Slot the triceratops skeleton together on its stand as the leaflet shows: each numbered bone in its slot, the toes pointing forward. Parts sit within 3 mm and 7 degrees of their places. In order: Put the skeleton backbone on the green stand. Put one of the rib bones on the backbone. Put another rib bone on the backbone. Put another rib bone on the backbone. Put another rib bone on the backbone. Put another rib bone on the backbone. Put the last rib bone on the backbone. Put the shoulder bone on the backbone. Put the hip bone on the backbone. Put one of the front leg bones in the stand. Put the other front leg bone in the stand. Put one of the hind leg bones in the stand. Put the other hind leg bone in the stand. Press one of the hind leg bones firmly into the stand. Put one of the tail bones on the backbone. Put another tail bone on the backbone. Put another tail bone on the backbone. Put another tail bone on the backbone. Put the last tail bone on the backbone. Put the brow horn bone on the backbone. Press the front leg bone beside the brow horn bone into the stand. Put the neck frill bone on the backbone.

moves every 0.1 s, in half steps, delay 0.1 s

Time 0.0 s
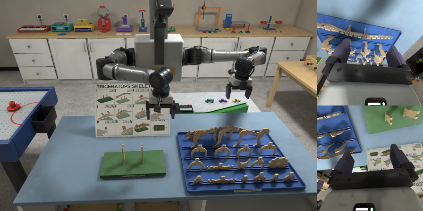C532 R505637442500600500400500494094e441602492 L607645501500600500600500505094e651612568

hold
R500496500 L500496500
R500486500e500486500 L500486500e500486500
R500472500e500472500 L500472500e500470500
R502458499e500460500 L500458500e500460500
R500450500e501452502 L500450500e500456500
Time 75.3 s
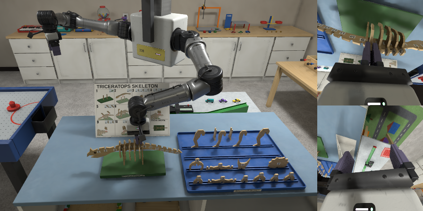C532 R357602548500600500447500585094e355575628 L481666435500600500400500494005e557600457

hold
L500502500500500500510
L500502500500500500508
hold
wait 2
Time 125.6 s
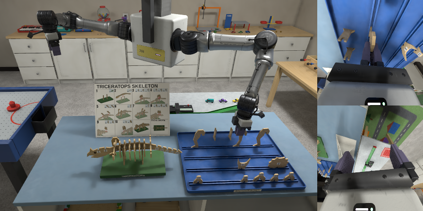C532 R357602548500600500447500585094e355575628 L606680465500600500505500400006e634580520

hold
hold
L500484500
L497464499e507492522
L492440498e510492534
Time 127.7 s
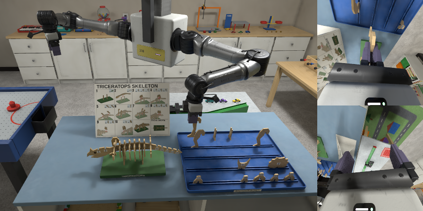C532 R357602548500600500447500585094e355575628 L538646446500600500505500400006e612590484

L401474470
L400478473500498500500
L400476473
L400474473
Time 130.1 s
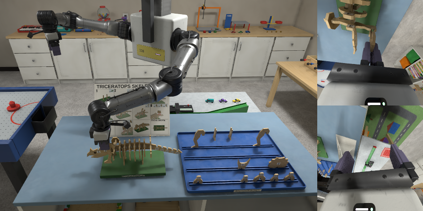C532 R357602548500600500447500585094e355575628 L446663420500600500507500400006e516604461

L501526502
L500512500
hold
hold
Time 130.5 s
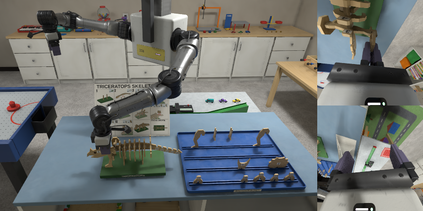C532 R357602548500600500447500585094e355575628 L446668420500600500507500400006e515607462

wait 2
L502502499
L503506501
L503512501
L503512501
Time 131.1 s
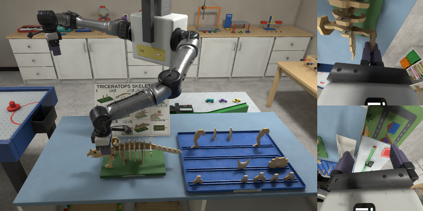C532 R357602548500600500447500585094e355575628 L447669420500600500507500400006e515607463

L500512500
L500510500
L500512500
L500510500
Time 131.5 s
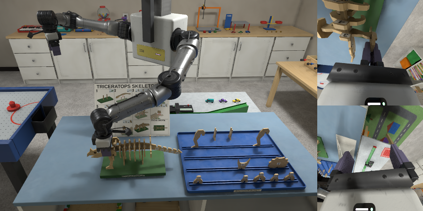C532 R357602548500600500447500585094e355575628 L447671420500600500507500400006e515609463

L500510500
L498510501
L500512500
L500512500
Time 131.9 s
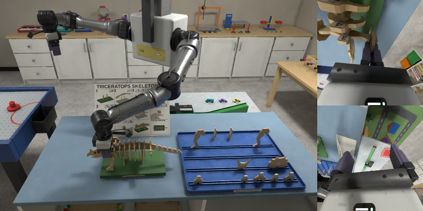C532 R357602548500600500447500585094e355575628 L447674420500600500507500400006e514610463

L500510500
hold
L500502500
L500502500
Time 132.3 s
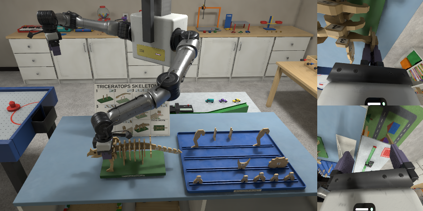C532 R357602548500600500447500585094e355575628 L447676420500600500507500400006e513611464

hold
hold
L500502500500500500510
L500502500500500500507
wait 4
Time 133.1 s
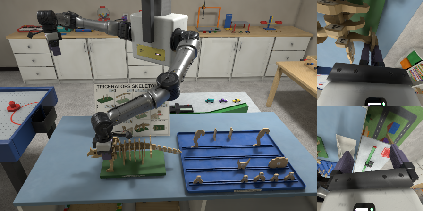C532 R357602548500600500447500585094e355575628 L447676420500600500507500400013e513611464

hold
hold
L500482500
L501462502
L508436502
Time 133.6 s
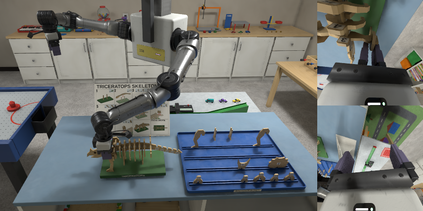C532 R357602549500600500447500585094e355575628 L447674420500600500507500400013e514611464

L520424506500500500511
L546428516e574460471
L571448531
L593474539502502499500
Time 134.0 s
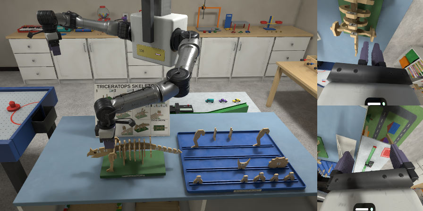C532 R356602548500600500447500585094e355575628 L453659422499600500507500400013e523604459

L599492542
L602502543
L602502543
L602504543
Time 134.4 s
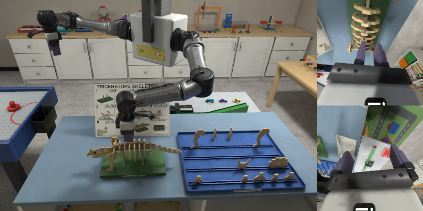C532 R357602548500600500447500585094e355575628 L473657431500600500506500400024e547602456

L600504544e605492517
L600504544e604488523
L602502543e600488527
L602504543e598486533
